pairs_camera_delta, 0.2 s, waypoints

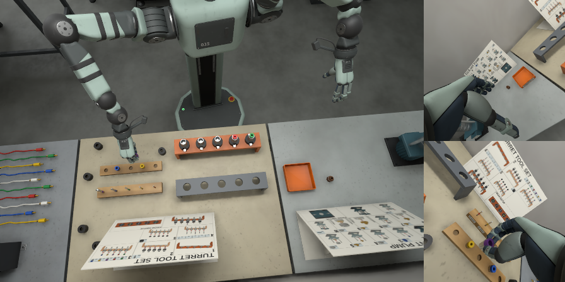R -314 58 991, 0 34 94, 10 94 -34, 12, tips 12 27 104, 20 52 105, 5 52 105, -8 36 47. L 415 -187 844, 0 34 94, -23 -92 33, 81, tips 13 10 103, 18 -89 104, 3 -89 105, -11 -90 102. Base. Camera 1087, 0 -34 -94

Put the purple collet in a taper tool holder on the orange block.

R: position x=+63 y=-18 z=-11 rotation rx=+0.2 ry=-1.2 rz=-4.3 grip=-12 thumb thumb_x=+1 thumb_y=+10 thumb_z=-3 index index_x=-1 index_y=-6 index_z=-1 middle middle_x=+0 middle_y=-6 middle_z=-2 ring ring_x=+0 ring_y=+0 ring_z=+0 | L: position x=+0 y=+0 z=+0 rotation rx=+0.0 ry=-0.1 rz=+0.0 | base forward=+0 left=+0 turn_left=+0.0
